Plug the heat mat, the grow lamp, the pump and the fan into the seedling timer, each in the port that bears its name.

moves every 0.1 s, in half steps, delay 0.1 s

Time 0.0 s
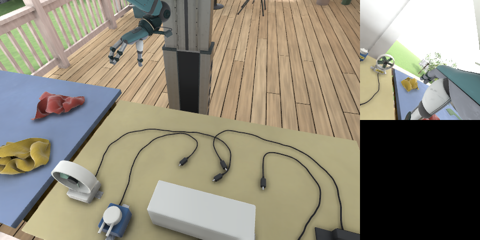C546 R444602426467588466432453443096t515488623i521606624m504606625e431506421

hold
Rm500498500
Ri498500500m500481499
Ri496500500m500456485
Ri495500500m501445462
Rm502458456
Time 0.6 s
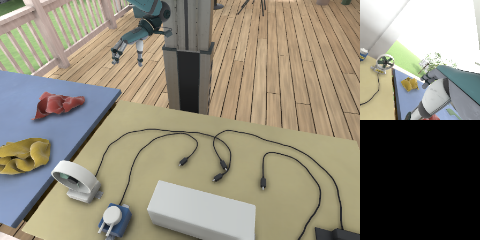C546 R444602426468588466432453443077t515488623i517605624m505553600e431506421

Ri498500500m502481468
Rm501495486
Rm501499493
Rt500501500i499499500m500500495
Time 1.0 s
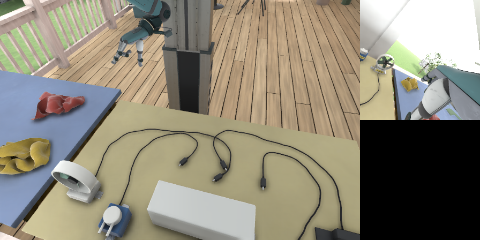C546 R444602426468588466432453443072t515488623i516605624m506543576e431506421

R511502491503492503500t500511501i499489501m500500497
R529502475509478507500t500514501
R551506455514460514500t500515501i500486501
R575508436519444520500t500513500i500487500
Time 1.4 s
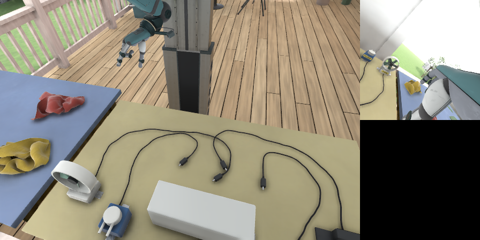C546 R450603421468589467445454430052t515501624i515593625m506544575e439506414

R591510426523432525500t500513500i500487500
R597512421523428529500t500513500i500488500
R600512418517430532500t500505500i500496500
R602514417516432533500t500514499i501487499m500500497
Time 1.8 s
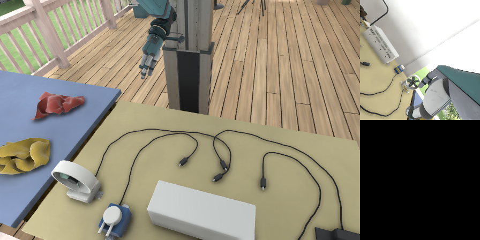C546 R469605405466587464497461408031t515515624i515578625m506544575e466500397

R603514419512436534500t500502500i500497500m500500499
R603516419509438533500t500502500m500500501
R602520421507444532500m500500502
R602522421504446531500t500499500m500500501
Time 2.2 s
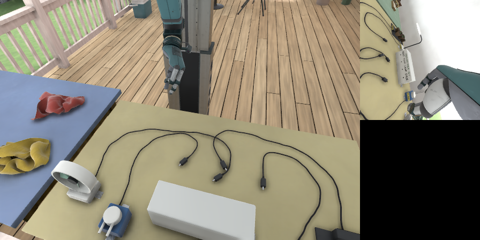C546 R491609387463581454548474416026t515519624i515575625m506543574e493493392

R602526421502450532500
R600528422501454530500
R599532425500458526500
R599536425497462525500
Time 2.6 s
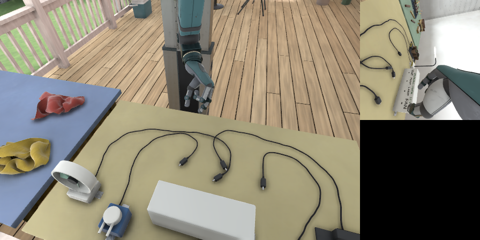C546 R512615369463572442578489438026t515518624i515575625m506543574e511491394

R594540429497466523500
R589542433498470520500
R575538445498476516500
R554530463499484509500
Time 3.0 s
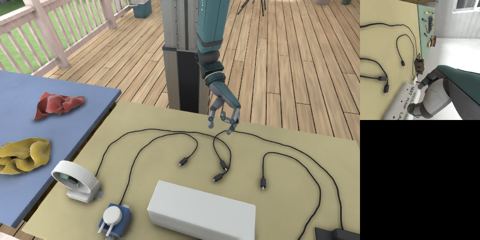C546 R530623354466565432590502457026t515518624i515575625m506543574e521497397

R533516480500492504500
hold
R504500500
hold
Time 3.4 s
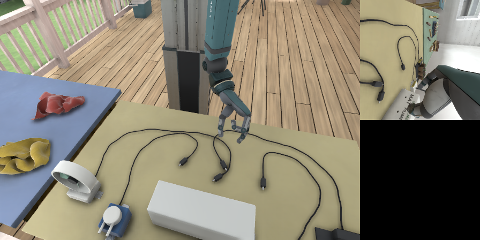C546 R534625351468564431592504461026t515518624i515575625m506543574e523499398

hold
R500506500
R500518500e500518500
R498534501e500534500
R498546501e500546500
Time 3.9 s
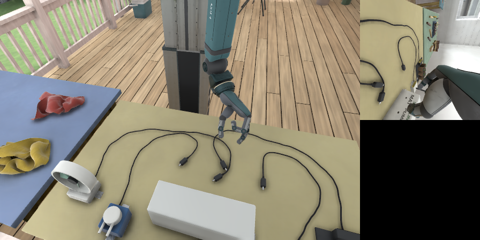C546 R534628351468564431592504460026t515518624i515575625m506543574e523503398

R500550500e500552500
R500550500e500550500
R500546500e500548500
R500542500e500544500
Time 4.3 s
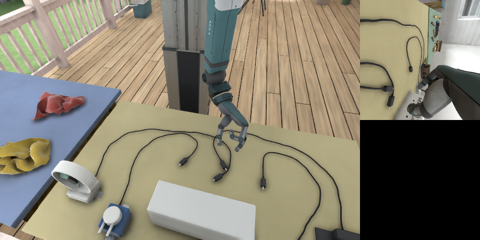C546 R534641351468564431592504460026t515518624i515575625m506543574e523514398

R500538500e500538500
R500528500e502528499
Re502514499
hold
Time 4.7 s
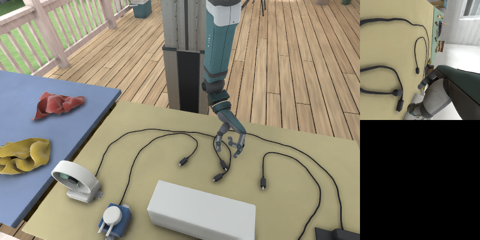C546 R534647351468564431592504460026t515518624i515575625m506543574e523520398

hold
hold
R500502500
R500504500i500499500
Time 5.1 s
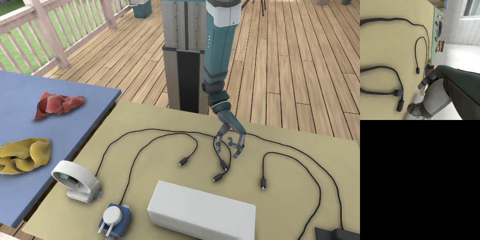C546 R534646351468564431592504460026t515518624i515575625m506543574e523520398

R494516496t500506499i500494499m500500499
R489532489500502500500t500503500i500496500m500501500
R488544487500504500500t500508499i501492499m500500499
R491550493t500499500i500501500m500500501
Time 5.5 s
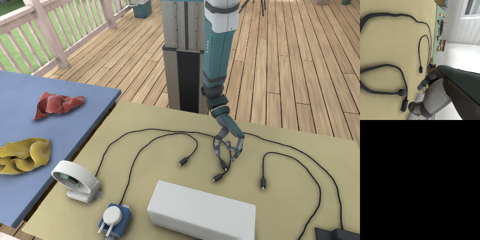C546 R532653349466564431591504459020t515523624i515571625m506544574e521526398

R497540497t500506499i500494499m500500499
R500526500t500498501i500503501m500500501
R500512500t500498501i500502501
R500504500m500500501
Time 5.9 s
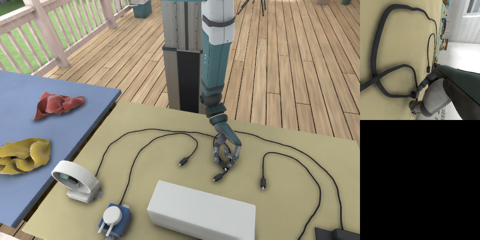C546 R531659349466564431591504458019t515523624i516570625m506543574e520533399

hold
Ri500502500
Ri499502500
Rt500506500i500496500
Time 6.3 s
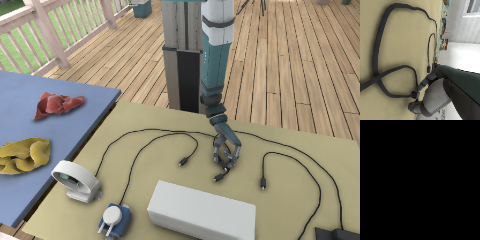C546 R531659349466564431591504458021t515522625i515571625m506544574e520533399

hold
Rt500506500i500495500
Rt500505500i500494500
Rt500505500i500495500
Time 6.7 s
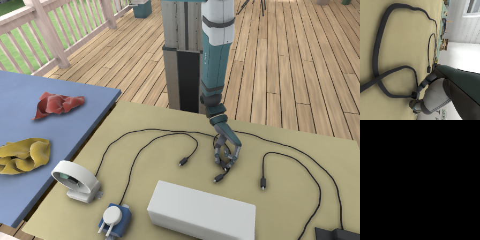C546 R531659349466564431591504459012t515528625i515566626m506544574e521533399

Rt500505500i500494500
Rt500505500i501494500
Rt500501500i500497500
Rt501509497i502491497m500500498
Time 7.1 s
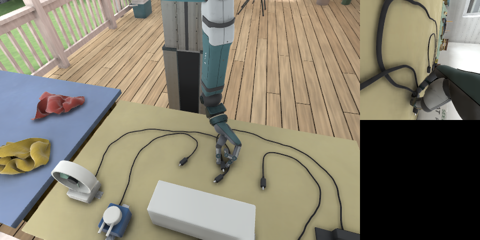C546 R531659349466564431591504459006t515532625i515562626m506544574e521533399

Rt502518493i503482493m500500497
Rt502525490i504477489m500500497
Rt502523491i504478490m500500497
Ri503477490m500500497
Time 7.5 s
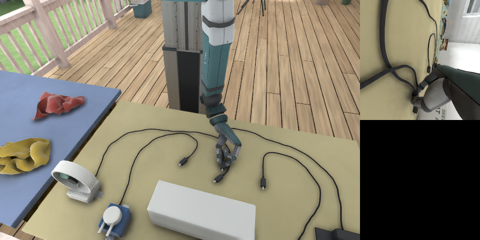C546 R532659349466564431591504459001t515535624i520559625m506544571e520533399

R499504503500500500500m500500497
R500502500t504522491m500500497
hold
R502498499m500500497
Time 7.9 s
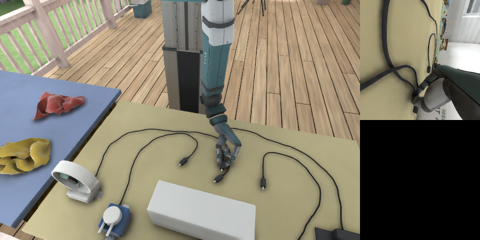C546 R531659349466564431591504459002t515535624i516560625m507544568e520533399

R502486495
R504474488m500500497
R506462472499502498500
R511458454498504496500
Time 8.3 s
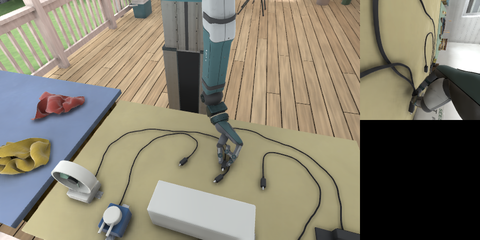C546 R532654346466564431591503458001t516536623i516560625m507544565e521528398

R517466430498504494500t502521492m500501498
R522476411500506494500
R522486407499506492500
R519492410497506493500
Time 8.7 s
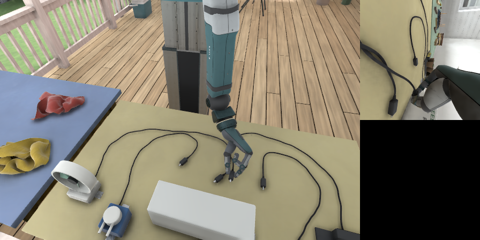C546 R537648328467565432589498455002t516536624i516560625m507545563e520527398

R512498428
R504502446499504498500
R498504464
R497504477499502498500
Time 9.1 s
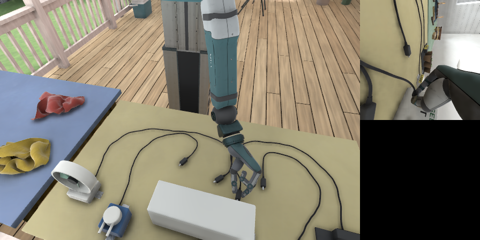C546 R537649315466565432588496452002t516535624i516560625m507545563e518533398

hold
R499500498500500500500
hold
hold
R499500498503496507500
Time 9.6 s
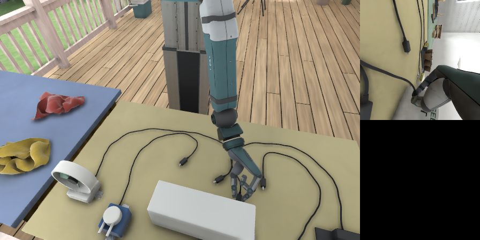C546 R537649314466565432587496452002t516535624i516560625m507545563e517534398

R498500496508494514500
R500500496509492516500
R500500496507490517500
R500500496506492515500
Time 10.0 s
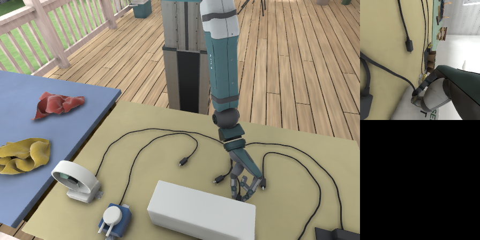C546 R537649313462565434590508457002t516535624i516560625m507545563e518532398

R498500496507494512500
R498500494505496507500
R497500493
R497500493501500502500
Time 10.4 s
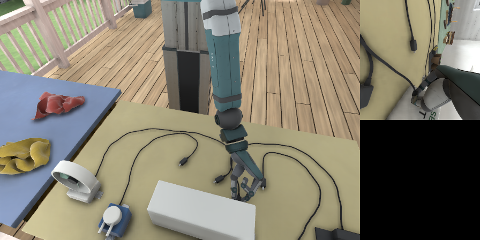C546 R537649312461565435591515460002t516535624i516560625m507545563e518532398

R498500490
hold
hold
R498500494
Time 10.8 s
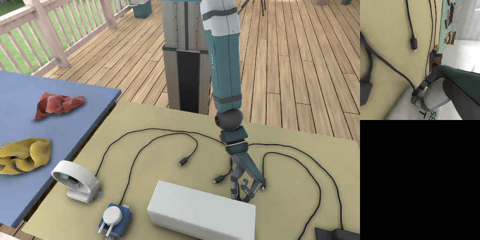C546 R537649311460564435591516461002t517535624i516559625m507545563e517532398

hold
hold
R496498491499502498500
R493496483
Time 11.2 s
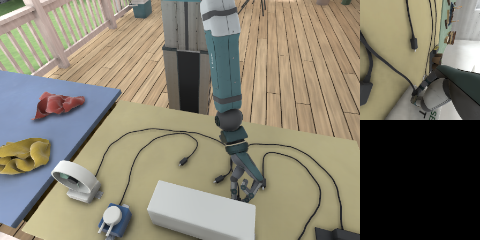C546 R536649311460565435590516460002t517535624i516559625m507545563e517533398

R492496480500502500500
R492496480
R492498486
hold
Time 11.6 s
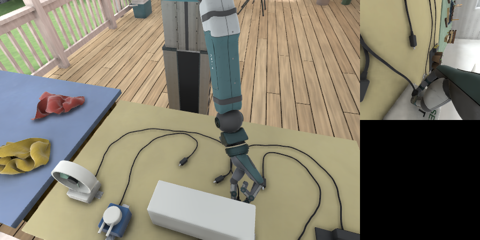C546 R536649310460565436590516460002t517535624i516559625m507545563e517533398

R493496488497502499500
hold
hold
R494496492
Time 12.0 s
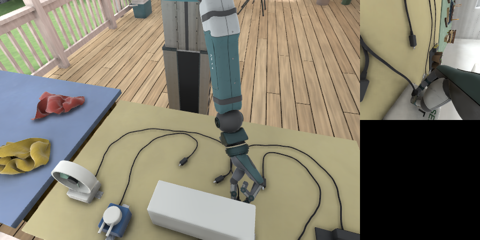C546 R536649310460565435590516460002t517535624i516559625m507545563e517533398

R494498496
R496498500
R497496503500500500500
hold
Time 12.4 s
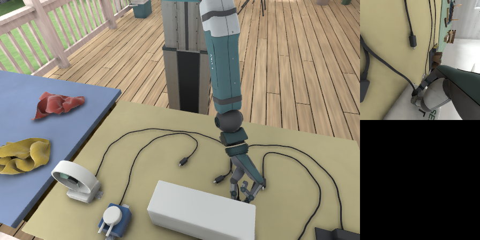C546 R536649310460565435590515460002t516535624i516559625m507545563e517533398

hold
Rt501516494i503482493
R493498499t500505498i501494498
R492498497t500499500i500501500
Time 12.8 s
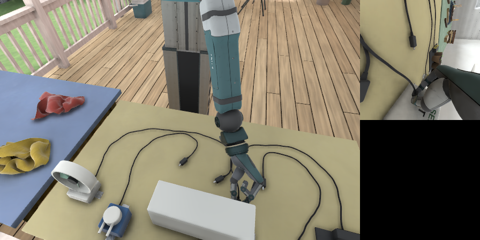C546 R536649310460565435590516460003t516535624i517560625m507545563e517532398

R495496498t500497500i499503500
R501488508t500495500i499504500
R508480520497498499500t500493500i499505499m500499505
R515478526498496501500m500499504
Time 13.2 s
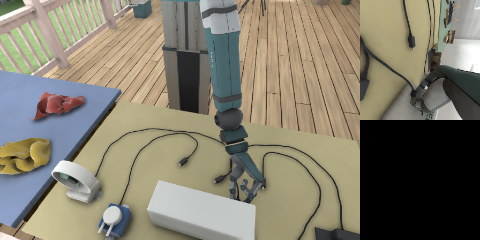C546 R537646312461565435591515460010t516530624i516565625m507545564e518529397

R525478529500496500500i500502500m500500507
R545484540498494494500m500500502
R567494552494490492500m500498504
R580504558494488490500m500499504
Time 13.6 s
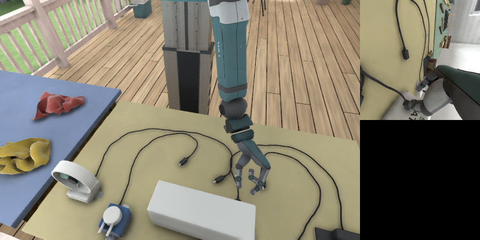C546 R546643320466564431593511465013t516527624i516567625m507543569e524523398

R580512558494488490500t499500501m500499504
R562516546496490491500
R543516532497494493500m499501502
R523508514
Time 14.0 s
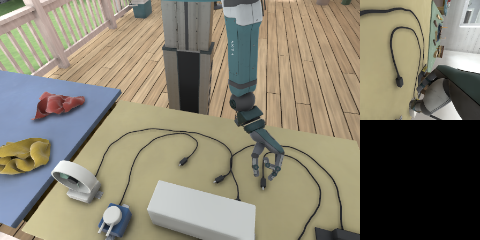C546 R561646331476563427596503471013t515527625i516567625m506543573e531526402

R509504505
Ri499499500
hold
R501502502t500497500i499502500
R501516502
